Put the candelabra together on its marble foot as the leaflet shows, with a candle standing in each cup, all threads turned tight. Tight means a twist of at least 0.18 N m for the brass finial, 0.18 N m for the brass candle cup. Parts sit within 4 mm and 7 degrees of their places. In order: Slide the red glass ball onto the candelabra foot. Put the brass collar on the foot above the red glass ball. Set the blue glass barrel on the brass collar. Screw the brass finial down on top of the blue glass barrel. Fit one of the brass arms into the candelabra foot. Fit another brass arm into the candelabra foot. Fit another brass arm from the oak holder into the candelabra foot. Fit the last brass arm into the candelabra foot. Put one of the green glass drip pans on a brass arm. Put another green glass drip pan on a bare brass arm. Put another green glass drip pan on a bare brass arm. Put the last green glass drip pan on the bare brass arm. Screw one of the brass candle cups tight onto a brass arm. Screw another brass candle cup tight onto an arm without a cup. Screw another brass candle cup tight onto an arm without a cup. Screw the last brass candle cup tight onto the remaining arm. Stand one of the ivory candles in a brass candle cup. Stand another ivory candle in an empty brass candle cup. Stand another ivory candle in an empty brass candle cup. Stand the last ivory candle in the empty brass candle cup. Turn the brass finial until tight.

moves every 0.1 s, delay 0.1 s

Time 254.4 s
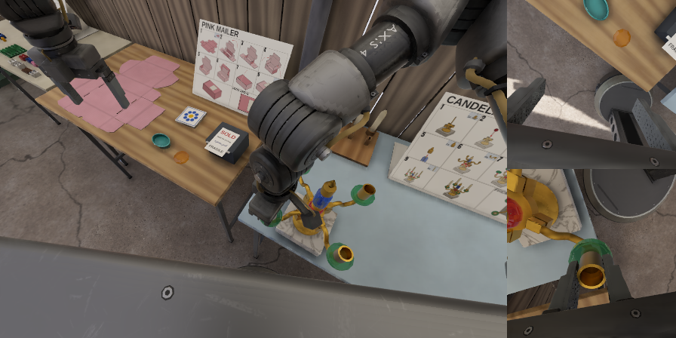C557 R511621297500600500441500420038e557518321 L409586353500600500599500488110e378501302

hold
R500500499500495501500
R500499500500475500500
R500498500501452500500
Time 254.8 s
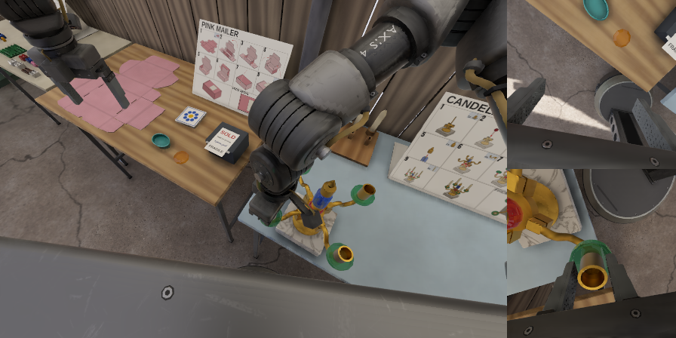C557 R511621297500600500444500417037e558519321 L409586353500600500599500488110e378501302

R500498501501437500500
R500499500500433500500e500497499
R500499500500433500500
R500500500500433500500
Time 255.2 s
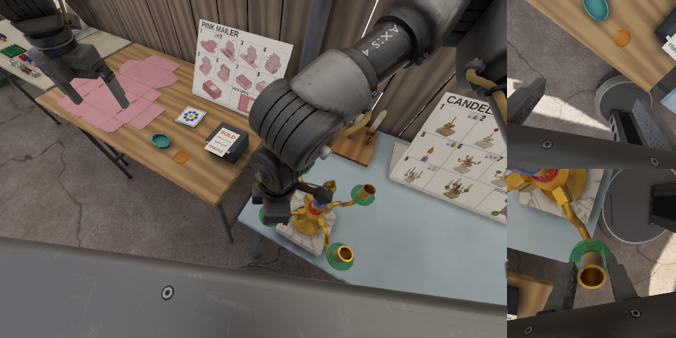C557 R511620297500600500521500402037e557518320 L409586353500600500599500488110e377501301

R501500499500433500500
R501500500500433500500e499499499
R500500500500433500500
R500500500501433500500
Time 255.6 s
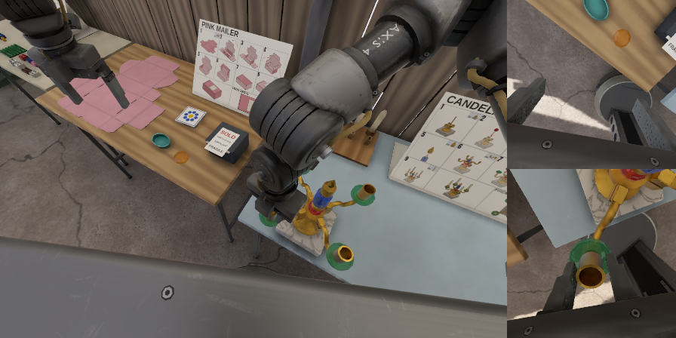C557 R511620297500600500589500454037e557518320 L409586353500600500599500488110e377501301

R500500499500432500500
R500500500500433500500e499498499
R500500500500433500500
R500500500501433500500
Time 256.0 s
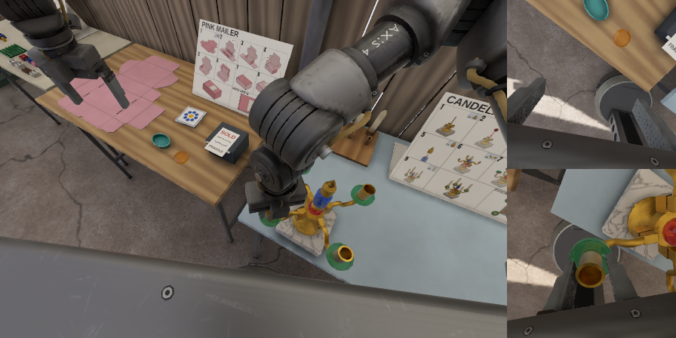C557 R511620297500600500592500539037e557518320 L409586353500600500599500488110e377501301

R500500499500432500500
R500500500500432500500e500500500
R501500500500432500500
R501500500500433500500
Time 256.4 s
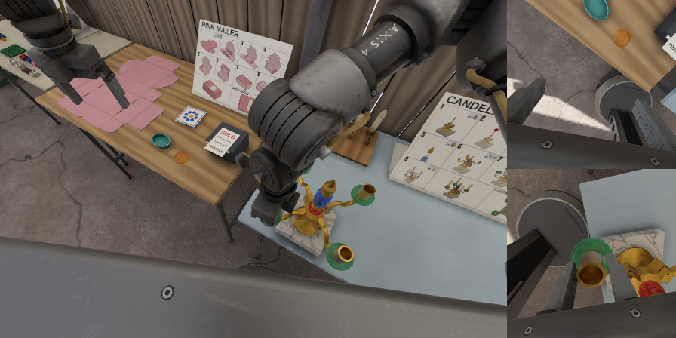C557 R511620297500600500527500596037e557518320 L409586353500600500599500488110e378501301

R500500500500433500500e501499500
R500500500500433500500
R500499500500432500500
R500500500500436500464
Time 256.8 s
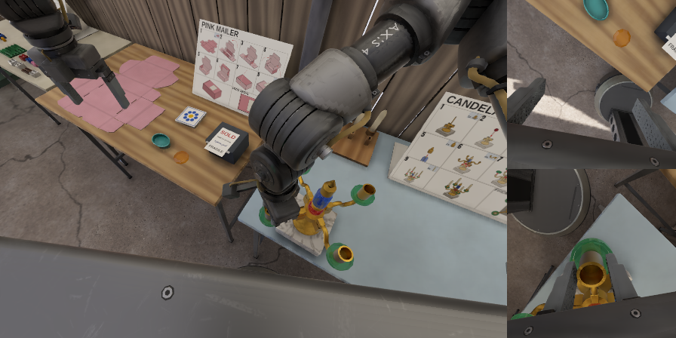C557 R511620297500600500443500582037e557518320 L409586353500600500599500488110e378501301

R500500500500457500500
R500500500500480500500
hold
hold
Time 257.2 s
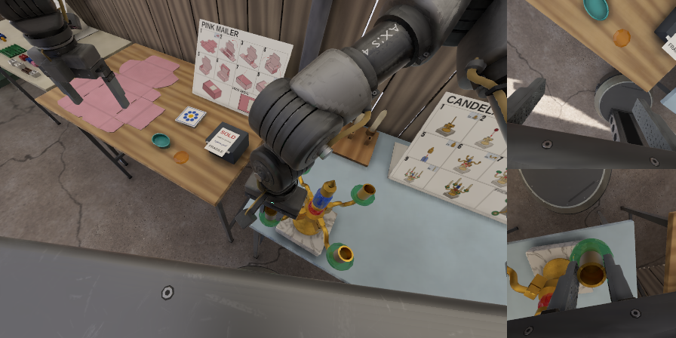C557 R511620297500600500411500545029e557518321 L409586353500600500599500488110e377501301

hold
R500500500500505500500e499496499
R500500500500525500500
R501500500500548500500
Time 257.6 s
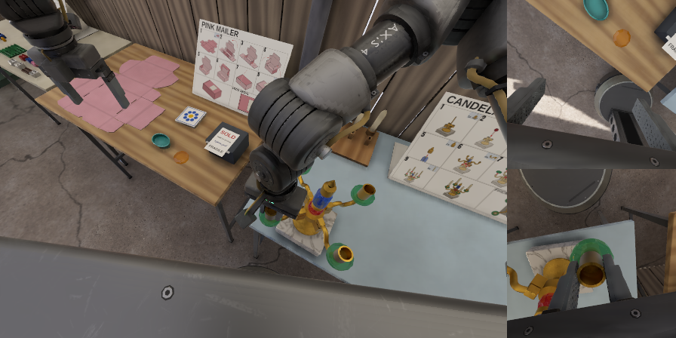C557 R511620297500600500416500554029e557518320 L409586353500600500599500488110e378501301

R501500499500563500500
R500500499500567501500e502499500
R500500500500568500500
R500500500500568500500
